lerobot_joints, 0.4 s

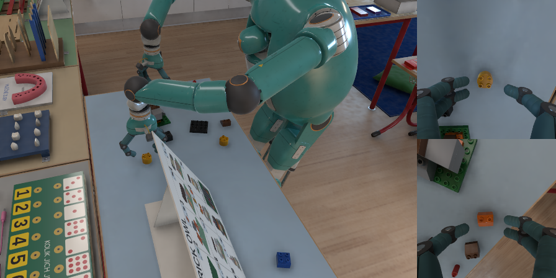R joints 79 62 -75 106 79 -76 113, 459 -208 42, 0 0 -100, 63 -78 0, 56, tips 0 -37 135, 12 36 136, -12 36 136. L joints 86 44 -74 72 -97 78 52, 571 164 42, 0 -1 -100, 100 9 0, 56, tips 0 37 135, 12 -35 136, -12 -36 136. Torso joints 451. Base. Camera 664 995 804, -26 -71 -65, -95 32 3
{"right_j1.pos": 79.0, "right_j2.pos": 62.4, "right_j3.pos": -74.8, "right_j4.pos": 105.6, "right_j5.pos": 79.2, "right_j6.pos": -76.1, "right_j7.pos": 112.8, "right_grip.pos": 44, "right_thumb_x.pos": 0.0, "right_thumb_y.pos": -37.0, "right_thumb_z.pos": 135.2, "right_index_x.pos": 11.5, "right_index_y.pos": 35.9, "right_index_z.pos": 136.1, "right_middle_x.pos": -11.5, "right_middle_y.pos": 36.0, "right_middle_z.pos": 136.0, "left_j1.pos": 86.0, "left_j2.pos": 44.2, "left_j3.pos": -74.4, "left_j4.pos": 72.4, "left_j5.pos": -96.6, "left_j6.pos": 78.5, "left_j7.pos": 51.5, "left_grip.pos": 44, "left_thumb_x.pos": 0.0, "left_thumb_y.pos": 37.2, "left_thumb_z.pos": 134.8, "left_index_x.pos": 11.5, "left_index_y.pos": -35.4, "left_index_z.pos": 135.8, "left_middle_x.pos": -11.5, "left_middle_y.pos": -35.6, "left_middle_z.pos": 135.9, "t1.pos": 451.3, "forward.pos": 0.0, "left.pos": 0.0, "turn_left.pos": 0.0}

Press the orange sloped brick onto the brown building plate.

{"right_j1.pos": 78.5, "right_j2.pos": 61.9, "right_j3.pos": -75.0, "right_j4.pos": 105.3, "right_j5.pos": 78.6, "right_j6.pos": -75.7, "right_j7.pos": 112.4, "right_grip.pos": 36, "right_thumb_x.pos": 0.0, "right_thumb_y.pos": -32.0, "right_thumb_z.pos": 129.2, "right_index_x.pos": 11.5, "right_index_y.pos": 30.9, "right_index_z.pos": 130.1, "right_middle_x.pos": -11.5, "right_middle_y.pos": 30.1, "right_middle_z.pos": 131.0, "left_j1.pos": 85.9, "left_j2.pos": 44.3, "left_j3.pos": -74.4, "left_j4.pos": 72.5, "left_j5.pos": -96.6, "left_j6.pos": 78.4, "left_j7.pos": 51.5, "left_grip.pos": 44, "left_thumb_x.pos": 0.0, "left_thumb_y.pos": 37.5, "left_thumb_z.pos": 135.0, "left_index_x.pos": 11.5, "left_index_y.pos": -35.6, "left_index_z.pos": 135.9, "left_middle_x.pos": -11.5, "left_middle_y.pos": -35.8, "left_middle_z.pos": 135.9, "t1.pos": 451.3, "forward.pos": 0.0, "left.pos": 0.1, "turn_left.pos": 0.0}
